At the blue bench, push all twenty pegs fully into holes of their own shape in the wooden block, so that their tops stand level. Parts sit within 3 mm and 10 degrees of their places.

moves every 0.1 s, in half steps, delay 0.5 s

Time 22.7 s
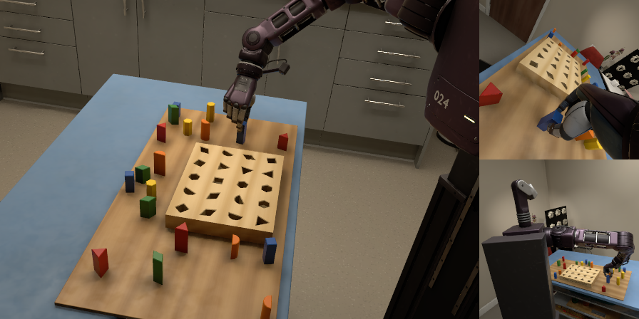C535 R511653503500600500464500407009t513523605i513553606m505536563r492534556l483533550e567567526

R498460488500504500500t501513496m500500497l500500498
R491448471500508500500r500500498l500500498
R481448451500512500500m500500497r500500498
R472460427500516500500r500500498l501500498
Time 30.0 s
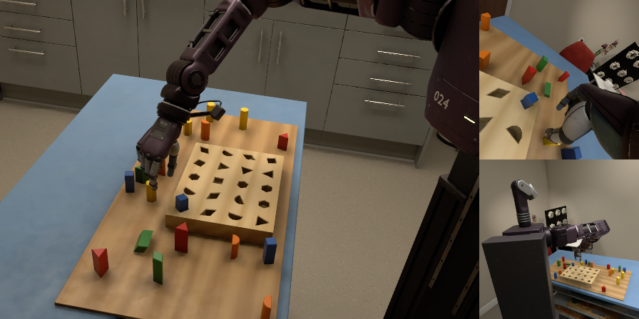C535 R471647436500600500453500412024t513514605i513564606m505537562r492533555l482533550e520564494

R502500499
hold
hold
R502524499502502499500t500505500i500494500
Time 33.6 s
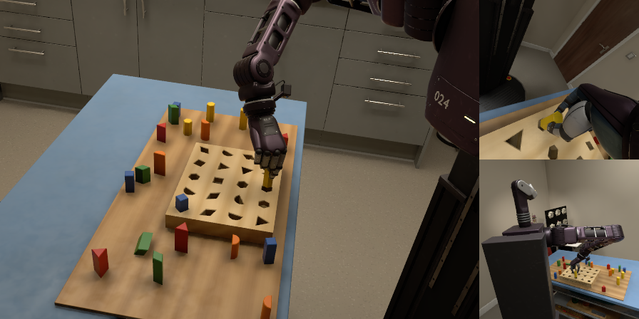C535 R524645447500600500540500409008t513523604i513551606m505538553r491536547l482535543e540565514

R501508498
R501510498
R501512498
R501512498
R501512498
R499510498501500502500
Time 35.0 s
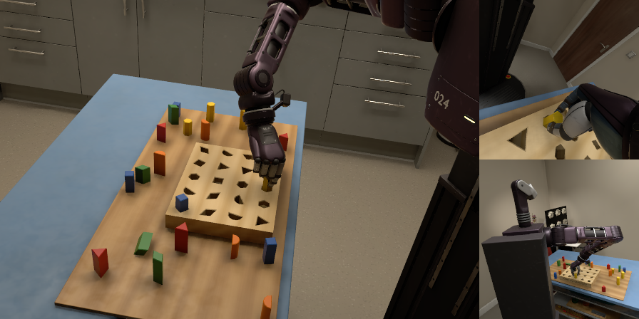C535 R525651447499600500540500408008t513523604i513551606m505538553r491536547l482535543e539567513

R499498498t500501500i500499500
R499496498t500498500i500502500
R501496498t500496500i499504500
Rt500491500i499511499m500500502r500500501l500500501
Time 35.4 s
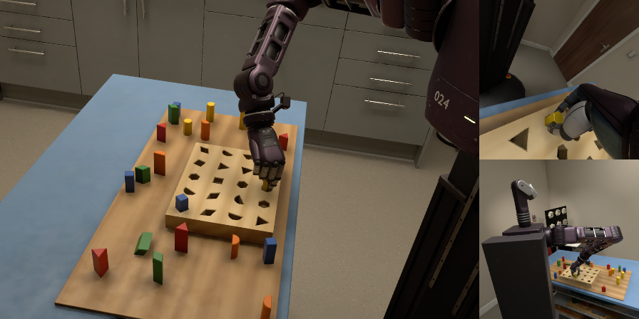C535 R525652447499600500540500408008t513524604i513551606m505538553r491536547l482535543e538568513

R501500498t500480500i500522499m500499503r500499503
Rt500484500i500520499m500499506l500498504
R499496498t500491499i500512499m500499506r500499505l500499503
R491484492i500503500m500500505l501498503
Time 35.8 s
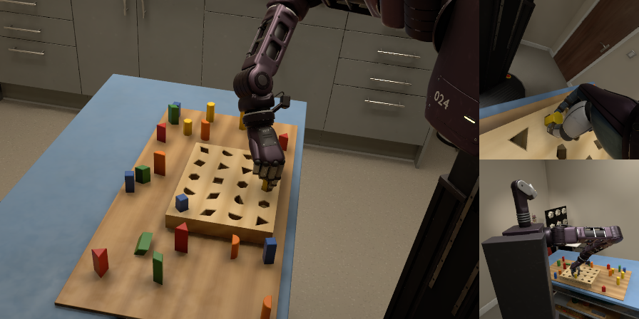C535 R524652447499600500540500408011t512522605i513552606m505538553r491536547l482535543e538568513

R480476483500502500500m500500503r500500503l501499503
R459478468502508499500
R437482456502512499500r500500502e462500470
R421486447500516500500m500500501l500500501e452502458
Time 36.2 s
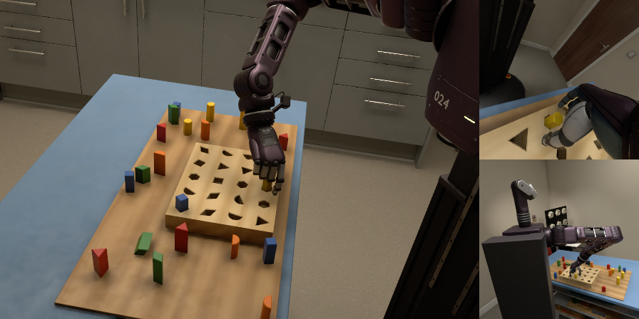C535 R525652447499600500540500408039t512504605i512574605m506537558r492535550l482534546e539568513

R416488442500520500500e450506450
R413490439500522500500e450508446
R414490438500520500500e451506442
R415490440501520502500e455506441
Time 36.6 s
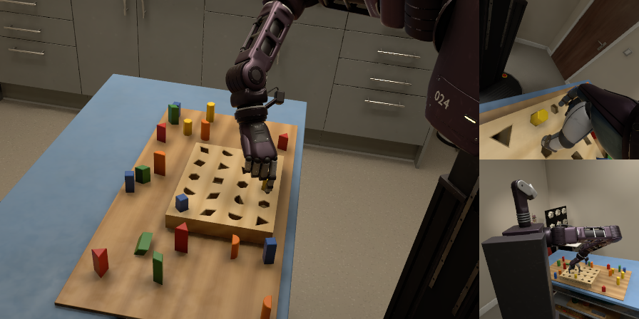C535 R518647443499600500536500407040t512503604i512575605m505537562r492534554l482533549e537567511

R413492441501520502500e458508437
R413492441501520502500e461508434
R415494440501520502500e464510429
R418504443501520502500e469518426
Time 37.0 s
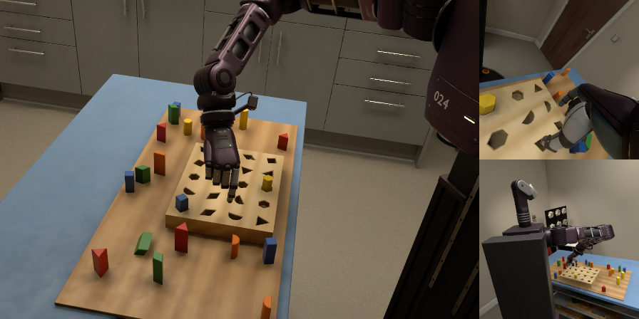C535 R500645431500600500523500403040t512503604i512575605m505537563r492534555l482532550e526568501

R426518447501520502500e475526424
R444536460501516502500e484534432
R463548476501512502500e494540445
R482548489e502536464
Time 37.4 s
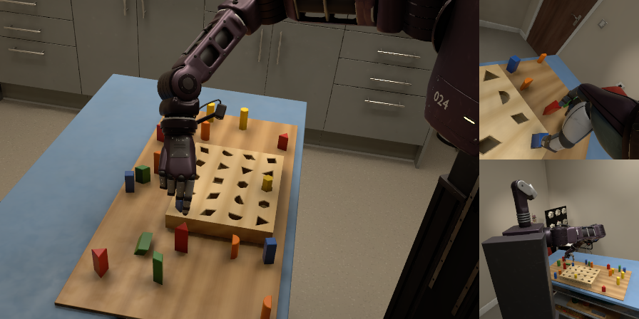C535 R482644419500600501509501400040t512503604i512575605m505537563r492534555l482533550e517570488

R497536497
R504520499
hold
hold
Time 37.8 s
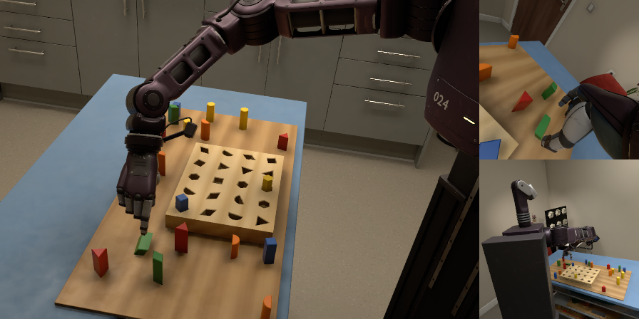C535 R468649409501600501497501400040t512503604i512575605m505537563r492534555l482533550e511575472

hold
R502508501498500501500
R502516501
R504522501
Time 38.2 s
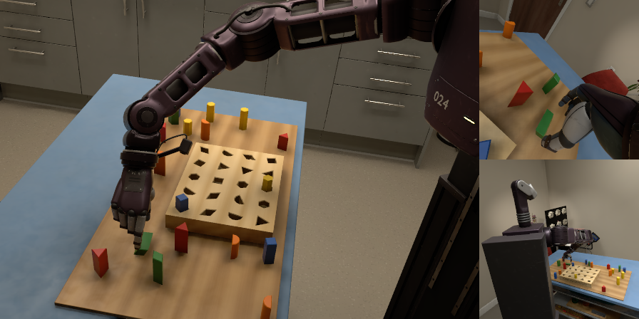C535 R466655408500600501495501400040t512503604i512575605m505537563r492534555l482533550e511580466

R504522499
R504524499
R502520499
R502512499
hold
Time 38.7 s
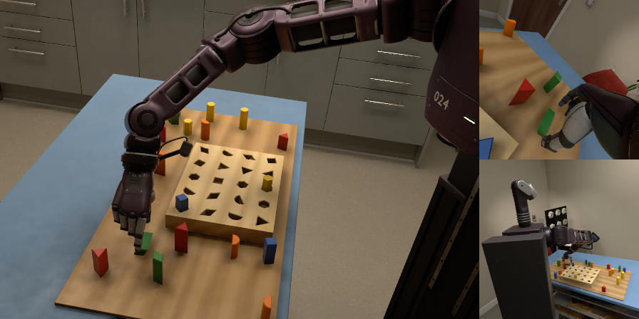C535 R466657408500600500495500400040t512503604i512575605m505537563r492534555l482533550e512582466

hold
hold
Rt500506501i500496500
hold
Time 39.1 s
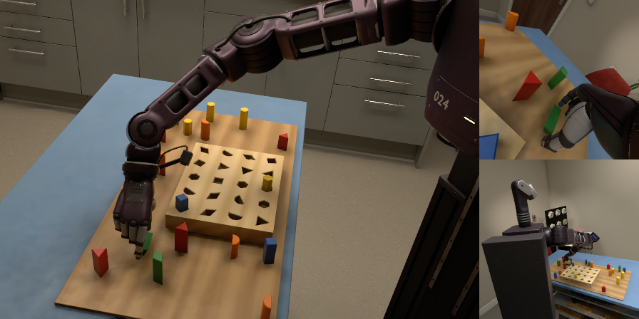C535 R466662408500600500495500400040t512503604i512575605m505537563r492534555l482533550e513586464

R501498498501500502500t500505500i500496500
Ri500496500
Rt500502500i500495500
Rt500504500i500495500
Rt500504500i500495500
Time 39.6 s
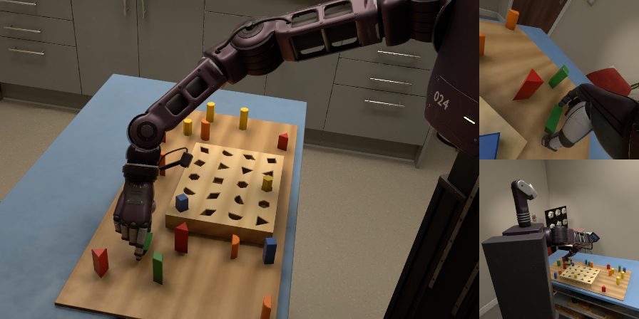C535 R466662408500600500495500400036t512506605i512573605m505537563r492534555l482533550e513586464

Rt500501500i500498500
R502494499t501505499i501494499m500500499
R502488499t501510499i502490499m500500497r500500498l500500498
R504484499t501512498i502488498l501500498
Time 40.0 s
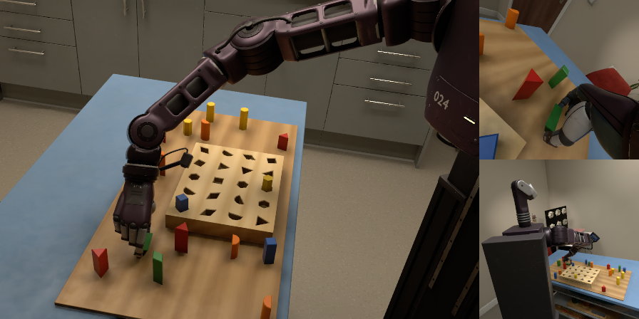C535 R466662408499600500495500400029t512510605i512567605m505537563r492534555l482533550e513586464

R504486499m500500497r500500498
R502502499t501513499i501487498m500500497r500500498l501501498
R502516499r500500498
R504514499m500500497r500500498l500500498
hold
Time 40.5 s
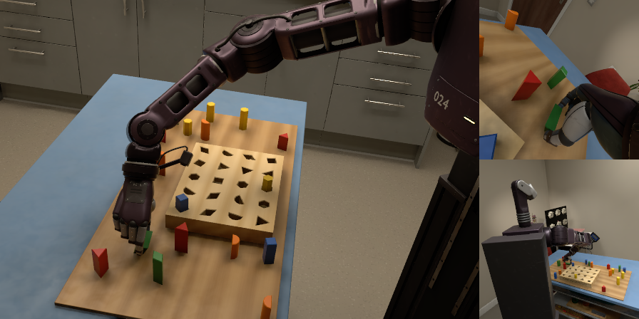C535 R466661408499600500495500400027t513511604i513565605m505537561r492534554l482533549e513585464

Rm500500498r500500498l500500498
Rt501513498m500500498r500500498
R502500499
R502498499m500501498r500501498l500501499
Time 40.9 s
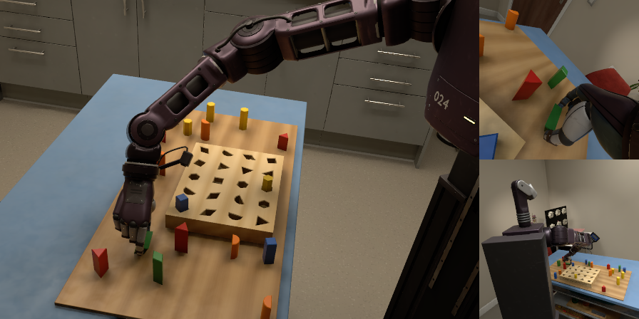C535 R466662408500600500495500400027t513511605i513565605m506537557r492534551l483533546e513586464

R502494499
R502488499
R502484499
R504480499
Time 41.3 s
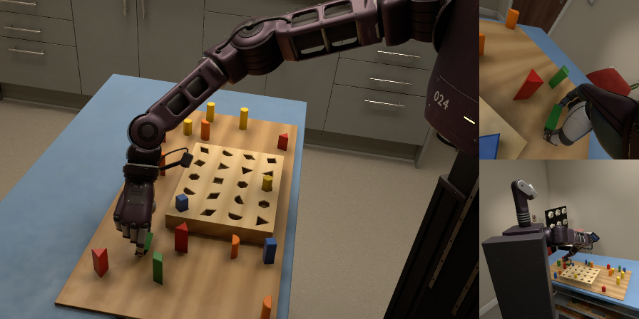C535 R466662408499600500495500400027t513512605i513565605m506537554r492534549l482533544e513586464

R505470503500504500500e494472521
R509458508500510500500
R518452520500522500500
R528452529500532500500
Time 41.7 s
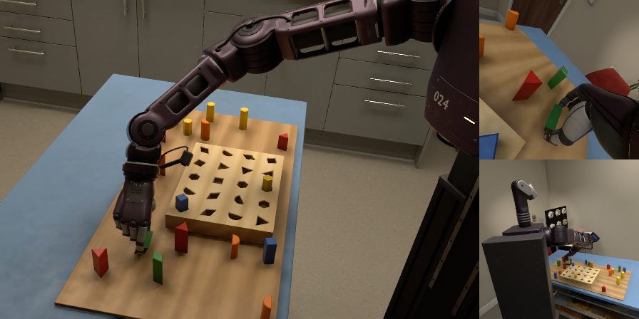C535 R466661408499600500495500400027t513512604i513565605m506538553r492535548l482534544e513586464

R531456534500538500500
R534460536499540498500
R536462537499540498500e511428545
R536466537499538498500e518448545
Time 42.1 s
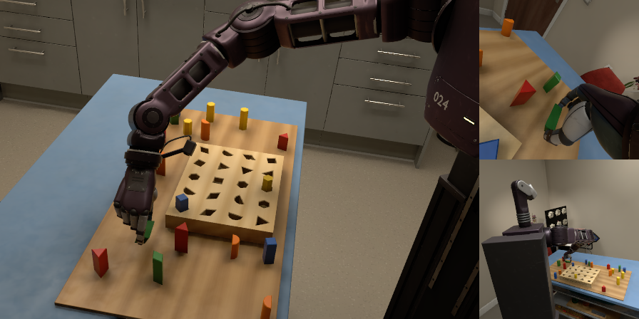C535 R467654410499600500490500401027t513512604i513565605m506538553r492535548l482534544e512580469

R538474537499536496500e529482556
R538482537499532498500e538510564
R527498527500522500500e531522547
R513514515
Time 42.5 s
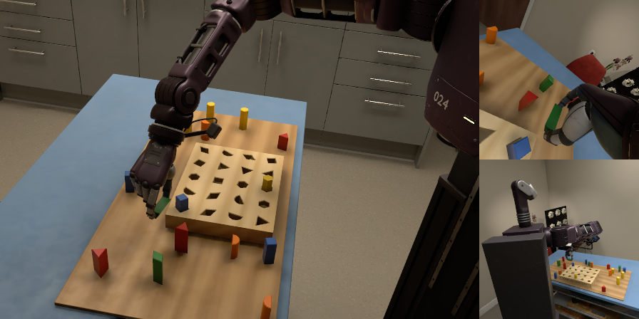C535 R473646417499600500463500407027t513512604i513565605m506538553r492535548l482534544e513566481

R506518505500504500500
hold
hold
hold
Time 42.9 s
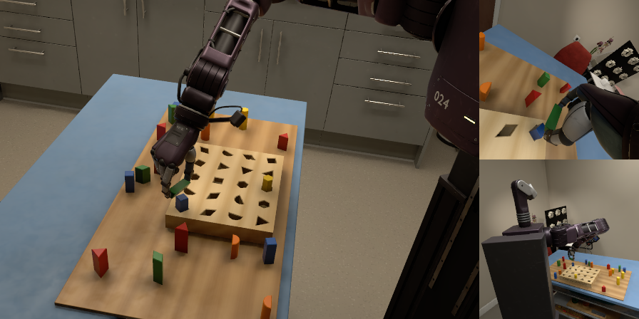C535 R481641425500600500442500418027t513512604i513565605m506538553r492535548l482534544e519560493

R502500499502500499500
R502506499
R499510498504502501500
R499512498
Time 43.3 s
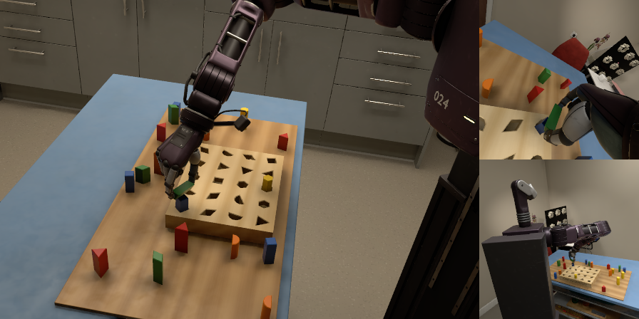C535 R481644427500600500440500420027t513512604i513565605m506538553r492535548l482534544e521564495

R502510499
R504510499
hold
hold
hold
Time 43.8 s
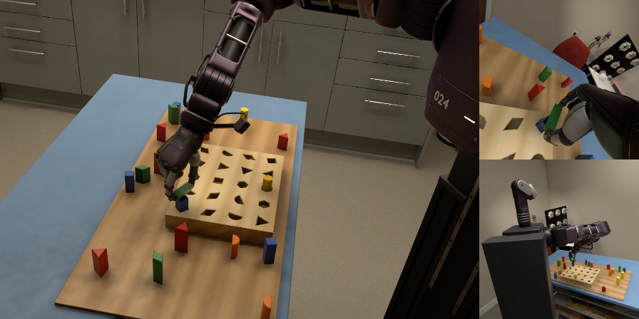C535 R481645427500600502439501421027t513512604i513565605m506538553r492535548l482534544e520564495

Rt501509499i500491499r500501499l500501499
Rt500503500i500497500r500500499l500501500
Rt500499500i500501500r500499500l500500501
Rt500497500i501503500r500500501l500499501
Rt500495500i500505500r500500501
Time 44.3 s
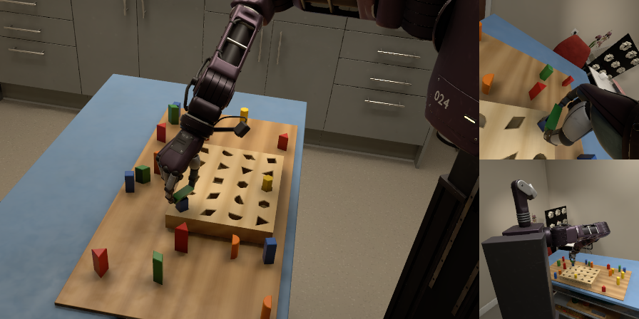C535 R481647427500600502439501421027t513512604i513565605m506538553r492535548l482534544e520565494

Rt500492500i500509500m500499504r500499503l501499502
Rt500495500i500507500m500498506r500499503l501498503
Ri500503500m500499506l500499504
R501496498m500500505r499501504l500500503
R501486498l500500502
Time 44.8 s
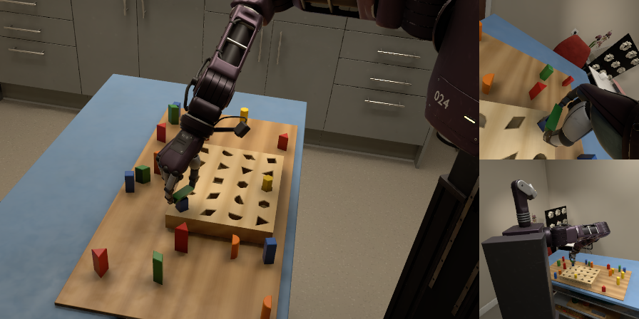C535 R481647427500600502439501421030t513510604i513567605m506538553r492535548l482534544e520565494

R502478499m500500502
R502474499r500500501l500500501
R502476499m500500501
R501476498r500499501
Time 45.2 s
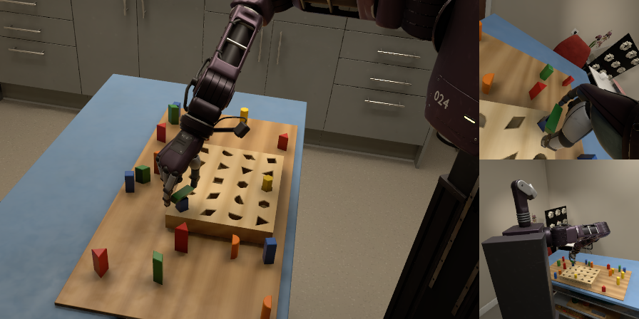C535 R481647427500600502439501421040t513503605i513575605m506536558r492534551l482532547e520565494

R501478498
R501486498
Rr500500501
hold
